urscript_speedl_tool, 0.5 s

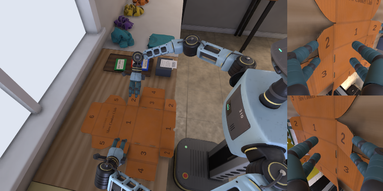R -62 781 560, -12 74 -66, 13 67 73, 60, tips 19 -38 131, 19 38 131, -19 38 131, -19 -38 131. L -118 782 230, 11 74 66, 12 -67 73, 59, tips 19 38 131, 19 -38 131, -19 -38 131, -19 38 131. Base. Camera 846, -1 82 57, 100 1 0

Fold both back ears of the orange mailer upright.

speedl(in_tool([-0.001, -0.101, 0.002, 0.00, 0.00, 0.00]), a=5) # right
rq_move(119) # right
set_thumb([0.000, 0.000, 0.000]) # right
set_index([0.000, 0.000, 0.000]) # right
set_middle([0.000, 0.000, 0.000]) # right
set_ring([0.000, 0.000, 0.000]) # right
speedl(in_tool([-0.001, 0.100, 0.002, 0.00, 0.00, 0.00]), a=5) # left
rq_move(120) # left
set_thumb([0.000, 0.000, 0.000]) # left
set_index([0.000, 0.000, 0.000]) # left
set_middle([0.000, 0.000, 0.000]) # left
set_ring([0.000, 0.000, 0.000]) # left
set_base([0.000, 0.000, 0.000])
